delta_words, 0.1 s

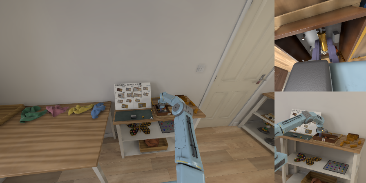R 260 699 761, -1 99 11, -10 -11 99, 17. Base. Camera 1535, 0 52 85, 100 0 0

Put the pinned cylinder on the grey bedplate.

R down 4 close 7 B500500500
